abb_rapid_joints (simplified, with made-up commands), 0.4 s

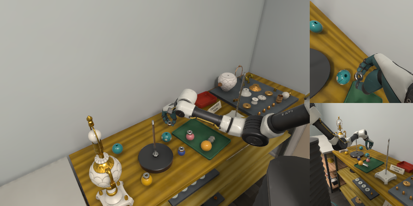R joints 24 21 74 6 -64 23, 557 -436 122, 0 0 -100, 89 -45 0, 23, tips 15 25 124, 24 64 125, 6 63 125, -9 40 59, -21 41 53. Torso joints 443. Base. Camera 302 373 855, 31 -75 -58, -94 -34 -6
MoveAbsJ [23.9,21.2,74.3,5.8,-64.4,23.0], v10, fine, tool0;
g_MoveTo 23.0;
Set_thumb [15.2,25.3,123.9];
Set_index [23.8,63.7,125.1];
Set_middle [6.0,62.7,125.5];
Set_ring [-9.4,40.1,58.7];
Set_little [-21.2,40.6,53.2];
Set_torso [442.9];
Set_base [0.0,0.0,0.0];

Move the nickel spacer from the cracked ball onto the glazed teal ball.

MoveAbsJ [17.8,33.3,85.0,17.5,-69.5,24.8], v300, fine, tool0;
g_MoveTo 8.0;
Set_thumb [16.0,37.6,121.1];
Set_index [23.0,57.8,123.2];
Set_middle [5.8,57.6,123.7];
Set_ring [-10.4,41.7,56.9];
Set_little [-21.2,41.6,51.2];
Set_base [0.2,0.0,0.0];
